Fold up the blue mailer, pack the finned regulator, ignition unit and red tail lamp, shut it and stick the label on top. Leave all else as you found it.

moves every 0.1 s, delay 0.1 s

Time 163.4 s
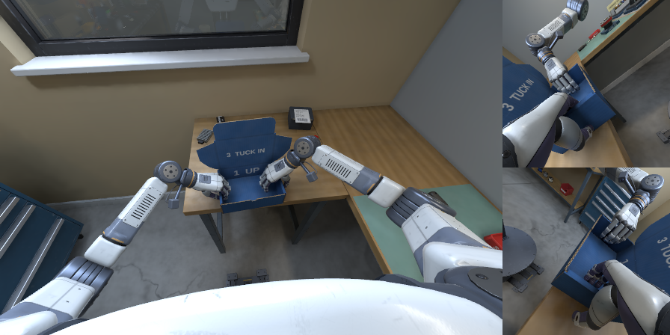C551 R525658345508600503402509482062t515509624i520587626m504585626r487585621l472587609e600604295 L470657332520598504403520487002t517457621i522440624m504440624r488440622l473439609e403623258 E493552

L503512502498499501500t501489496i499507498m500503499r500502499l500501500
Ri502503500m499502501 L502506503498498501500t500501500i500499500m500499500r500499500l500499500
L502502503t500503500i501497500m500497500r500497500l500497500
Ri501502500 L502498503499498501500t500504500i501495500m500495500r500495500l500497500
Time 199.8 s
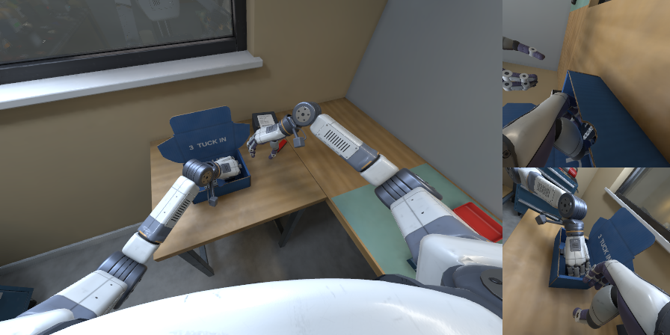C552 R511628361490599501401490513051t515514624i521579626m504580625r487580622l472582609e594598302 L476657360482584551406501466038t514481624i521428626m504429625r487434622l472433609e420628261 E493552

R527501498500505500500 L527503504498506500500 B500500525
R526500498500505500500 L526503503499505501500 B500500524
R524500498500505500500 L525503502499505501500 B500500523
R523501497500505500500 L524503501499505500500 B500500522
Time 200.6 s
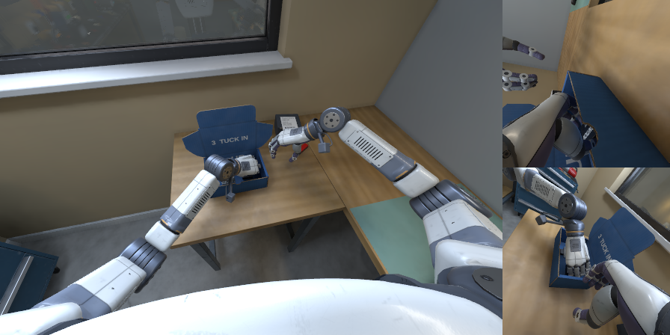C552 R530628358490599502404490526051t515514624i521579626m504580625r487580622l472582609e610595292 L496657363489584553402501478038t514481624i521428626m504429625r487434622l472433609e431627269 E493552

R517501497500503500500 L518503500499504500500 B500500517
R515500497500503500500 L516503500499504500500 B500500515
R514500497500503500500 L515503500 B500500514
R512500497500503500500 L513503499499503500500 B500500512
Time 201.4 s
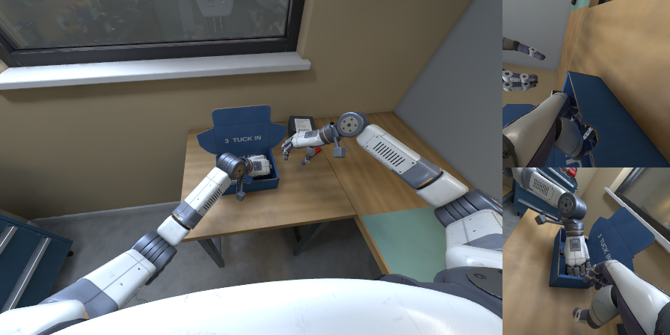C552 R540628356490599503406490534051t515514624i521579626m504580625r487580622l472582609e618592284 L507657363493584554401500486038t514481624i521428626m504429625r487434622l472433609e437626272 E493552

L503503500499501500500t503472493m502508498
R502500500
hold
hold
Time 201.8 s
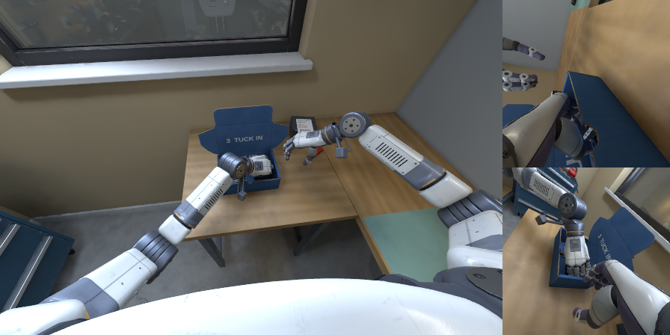C552 R542628355490599504406490534051t515514624i521579626m504580625r487580622l472582609e618592284 L508657363493584554401501487038t515481624i521428626m504429625r487434622l472433609e437625273 E493552

R502501502501501500500i500501500r500501500l500501500 L500500500500500500500t502474493i499517495
R511505512504506497500t500493500i500507500m500507500r500507500l500507500 Lt501487498i499508498m500504499
R522510523508511494500 Lt500501500i500499500m499500500
R528513529510514492500t500495500m500505500 Lt500502500i500498500m500498500r500497500l500497500
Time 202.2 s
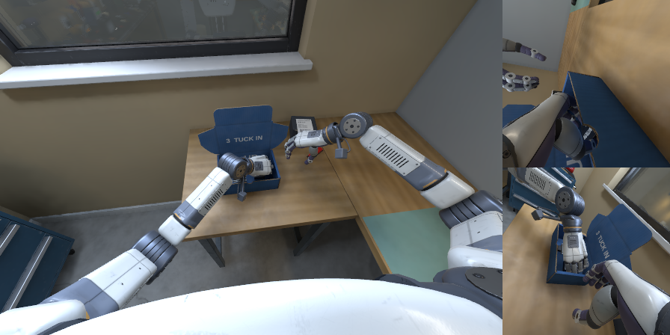C552 R544629358493599507408491538058t515510624i521584626m504584625r487584622l472587609e619592283 L508657362494584554401501487039t515482624i521427625m504429625r487434622l472433609e437625273 E493552

R529513530511514491500 L500499501t500504500i500496500m500495500r500495500l500495500
R528512530511514491500 L500491501t500510500i500489500m501487501r500485500l500482500
R529513531511514492500 L500479501t500508500i500491500m500486501
R528513531511514492500 L501462500t500504500i500495500m500487500r500488499e489488516
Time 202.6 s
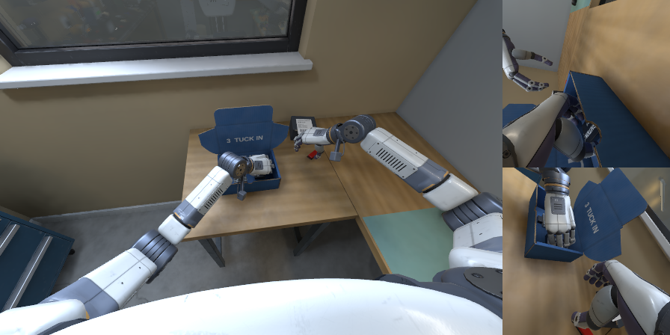C552 R556634371508597522416494554064t515507624i521586626m504586625r487587622l472589609e620591282 L508655363494584554401501487055t515489624i521418626m505420625r487424622l472419610e437625273 E493552

R529514530511515491500 L499452499500499500500m500492499e485484520
R527513530511515491500 L491455497499496498500t500499500m499500500r500497500e479484517
R528514531511514491500 L482467494498492496500m500504500e476490507
R527513531511514492500 L472481490497488494500m500505500e468495497
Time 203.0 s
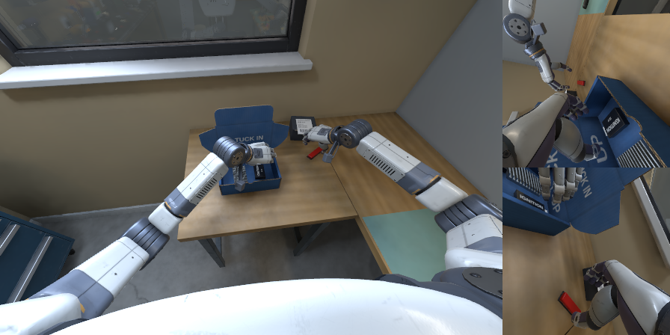C552 R568639384524592532428494569064t515507624i521586626m504586625r487587622l472589609e617594282 L506638362493584553401502483062t514491624i521416626m504412625r487415622l472414609e431620279 E493552

R526513529511514492500 L466489487497484493500e468501487
R516508518507509495500 L462494486497483492500
R506503507 L463494486497483491500
R501500501501501499500 L462494486497483491500
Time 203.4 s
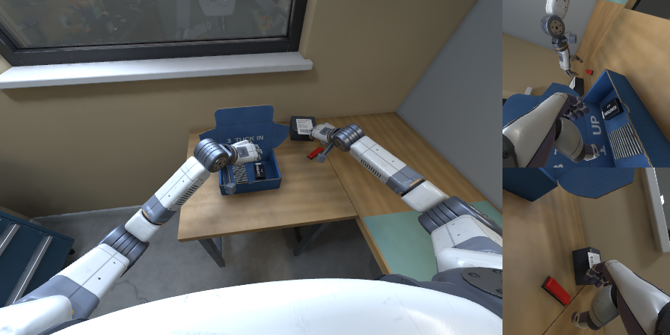C552 R577643393536585538439492578064t515507624i521586626m504586625r487587622l472589609e613599284 L492633356491587548408511463060t514491624i521416626m504416625r487415622l472414609e419620274 E493552

L461494486497482492500
L462495487496482493500
L462494487496482492500
L462491487497482492500
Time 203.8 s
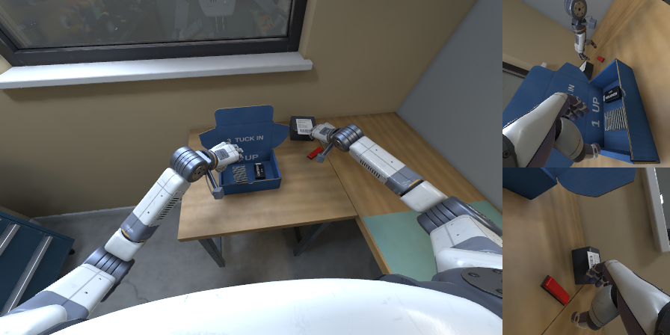C552 R577643394537585538439491579064t515507624i521586626m504586625r487587622l472589609e612600284 L477631351491590542422519441059t514491624i521416626m504416625r487415622l472414609e412624264 E493552

L464487488497483492500
L470480493497483492500
L478473498497483492500
L488466504497482492500
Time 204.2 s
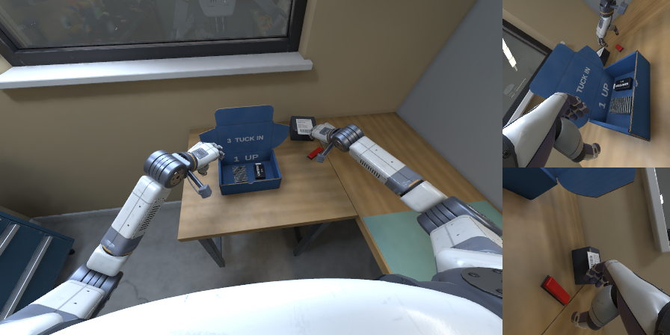C552 R577643394537585538439491579064t515507624i521586626m504586625r487587622l472589609e613600284 L464625347492593536441525423059t514491624i521416626m504416625r487415622l472414609e408626256 E493552

L496462508496482492500
L502460511496483492500
L504460511497483492500
L504460512497483492500
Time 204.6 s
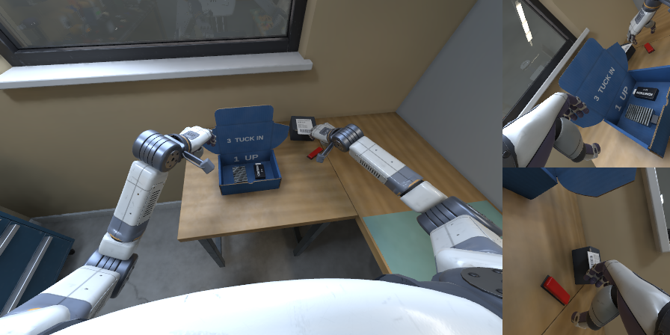C552 R577643393537585538439491579064t515507624i521586626m504586625r487587622l472589609e612600284 L462610349496595530464526410059t514491624i521416626m504416625r487415622l472414609e415625264 E493552

L505461511497483492500e514478539
L505460512497482492500e503469542
L504464511497483493500e497466538
L502476507498490495500e498477524
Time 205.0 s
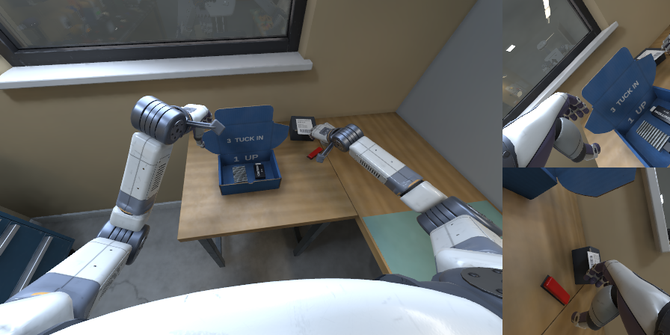C552 R577643393537585538439491579064t515507624i521586626m504586625r487587622l472589609e612600284 L464594354500597525490525404059t514491624i521416626m504416625r487415622l472414609e420617280 E493552

L501490503499496498500
L500499500
hold
hold
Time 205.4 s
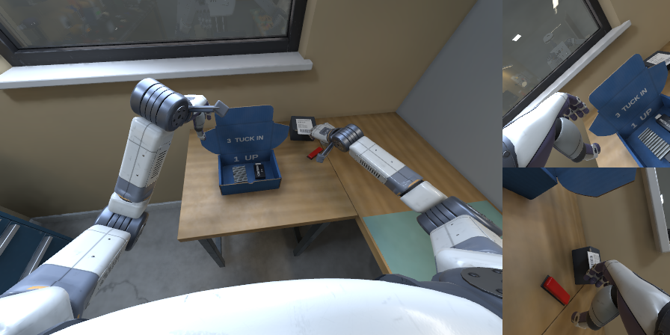C552 R577643393537585538439491579064t515507624i521586626m504586625r487587622l472589609e612600284 L464590355501597524497524403059t514491624i521416626m504416625r487415622l472414609e420611286 E493552

R496515497502498498500t500513500i500489500m500488500r500489500l500488500
R491529495503496496500
R489535493503496496500t500512500i500488500m500488500r500488499l500490500
R492528496503497497500t500510500i500487500m500488500r500487500l500489500
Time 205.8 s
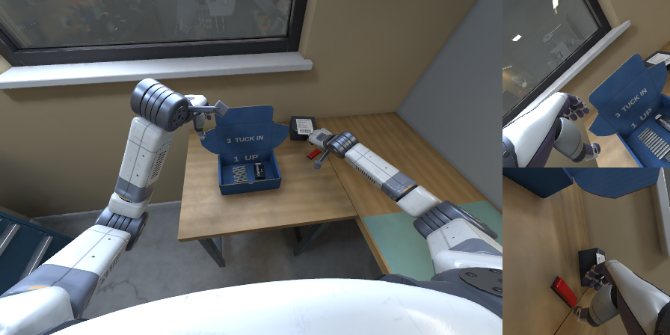C552 R575650392539582542436492576043t515518625i521576626m504576625r487577622l473577609e611602283 L464590355501597524497524403059t514491624i521416626m504416625r487415622l472414609e420611286 E493552

R495523497t500509500i500487500m500488500r500488500l500489500
R498516499t500510500i500487500m500488500r500488500l500489500
R500509500t500510500i500493500m500495500r500494500l500495500
Rt500501500i500497499m501500500r500493500l500493500
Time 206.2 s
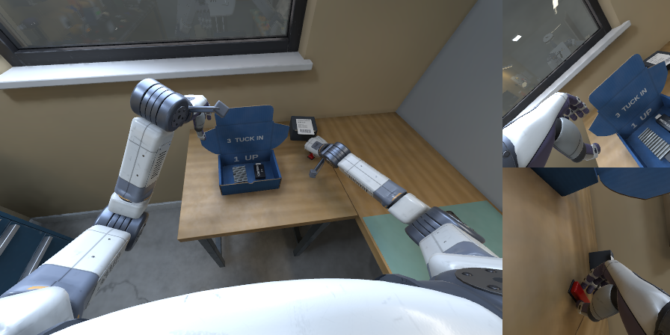C552 R573658391540581544435491575019t515528625i521563627m504561625r487562622l473564610e608607281 L464590355501597524497524403059t514491624i521416626m504416625r487415622l472414609e420611286 E493552

Rt502510497i499492497m500499499
Rt503520492i499487495m500496498
Rt504527489i499484494m500494497
Ri499483494
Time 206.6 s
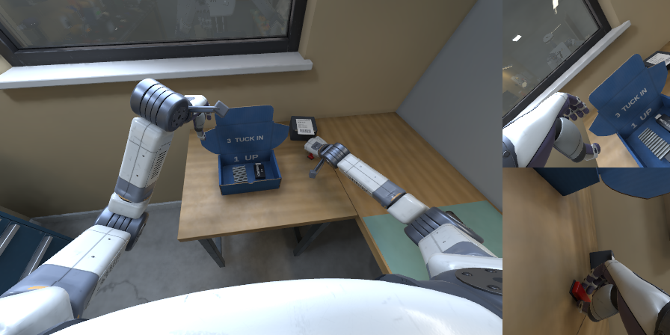C552 R573659392539581544435491575017t514529624i521562626m504561625r487556622l473559609e608607281 L464590355501597524497524403059t514491624i521416626m504416625r487415622l472414609e420611286 E493552

Rt504527490i499481493m500491497r500498500l500498500
hold
Rt505526490
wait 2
R501500500
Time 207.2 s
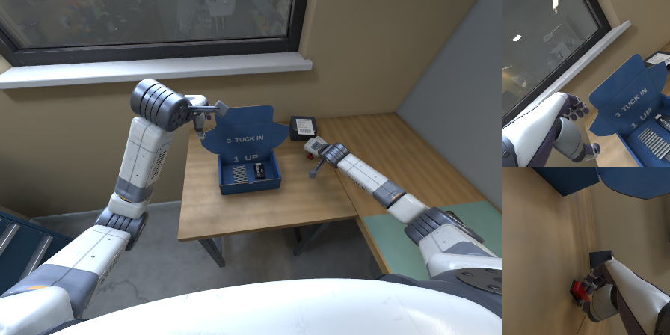C552 R573659392539581544434491575017t514531624i522563626m503562625r487554622l473557609e608607281 L464590355501597524497524403059t514491624i521416626m504416625r487415622l472414609e420611286 E493552

R501494500
R500485500
R500466501
R500453500
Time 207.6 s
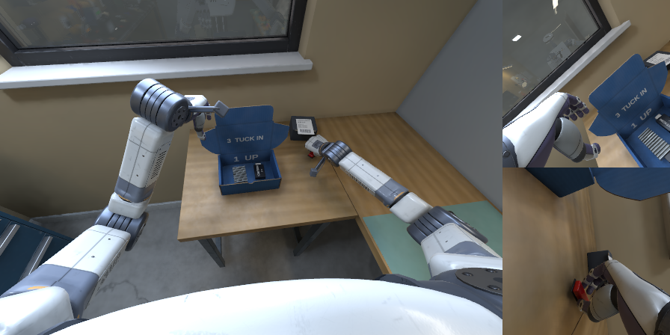C552 R573655391539581544434491575016t515531624i522563626m503561625r487554622l473557609e609606281 L464590355501597524497524403059t514491624i521416626m504416625r487415622l472414609e420611286 E493552

R500462500i498478492m501497499
Rt506523492m501502501
Rt506522492i497479492
R500500501t506520493i496481493m500502501
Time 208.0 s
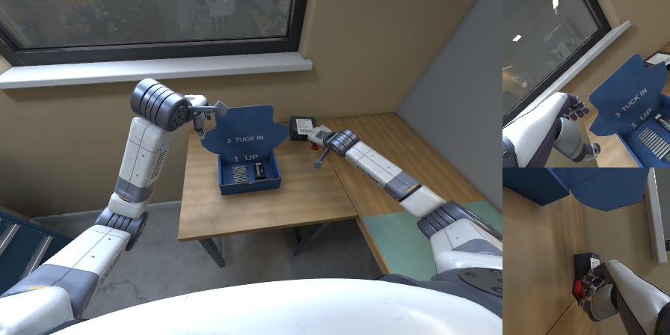C552 R574643391540581544435491575012t513533623i524564627m504555623r487554622l473557609e613601282 L464590355501597524497524403059t514491624i521416626m504416625r487415622l472414609e420611286 E493552

Rt506518494i497482494
Rt506517494m500502501
hold
R500499500i499480493m500502501
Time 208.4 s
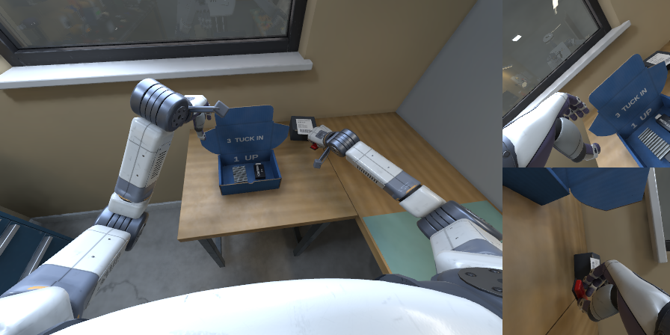C552 R574643391539581544435491575013t515532623i522565627m504556623r487554622l473557609e612601282 L464590355501597524497524403059t514491624i521416626m504416625r487415622l472414609e420611286 E493552

Ri498479492
hold
hold
R484492487500504500500t504521493i500478492
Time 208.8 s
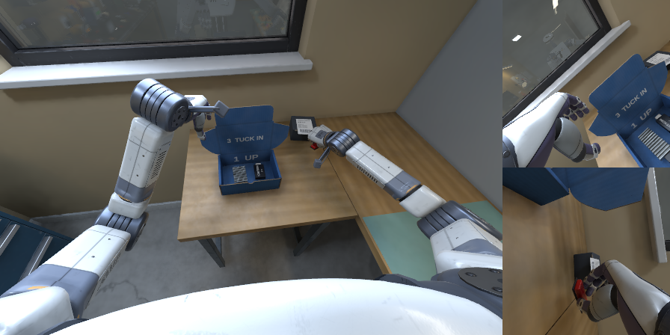C552 R574643391539581544435491575014t516532624i520565626m504556623r487554622l473557609e612601282 L464590355501597524497524403059t514491624i521416626m504416625r487415622l472414609e420611286 E493552

R468483474500508500500t503522492
R457478465500510500500t503523492i499477492
R458478465500510499500t504522492
R457480466500509500500
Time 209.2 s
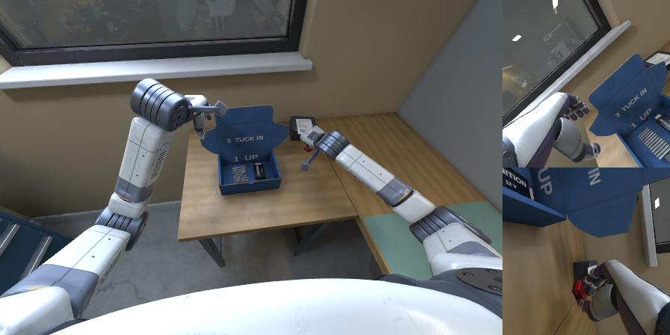C552 R562637381543581540442491581014t515532624i520565627m504557624r487554622l473557609e610605281 L464590355501597524497524403059t514491624i521416626m504416625r487415622l472414609e420611286 E493552

R455482468500510500500t504520493i500479492
R452486472499510500500e465518515
R448491477499510500500e457517519
R445498483500510500500
